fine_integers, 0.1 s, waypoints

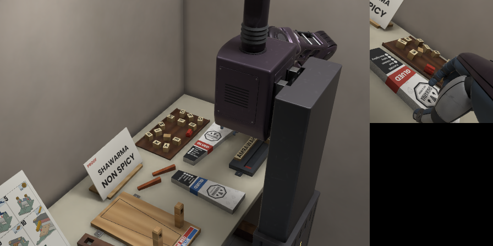R 255 -321 86, 21 26 -94, 96 12 25, 25, tips 13 13 105, 13 66 105, 5 36 62, -8 34 55, -18 32 50. Base. Camera -364 965 1151, 43 -68 -59, -85 -53 -1
25455,-32078,8603,-20040,-23473,-5349,2504,1294,1331,10456,1298,6554,10527,530,3637,6201,-800,3350,5530,-1787,3241,4981,0,0,0

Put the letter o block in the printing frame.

32715,-31527,9184,-20682,-24245,-5759,2465,1300,1340,10458,1296,6560,10476,532,3638,6211,-804,3357,5485,-1770,3241,4984,3,11,3
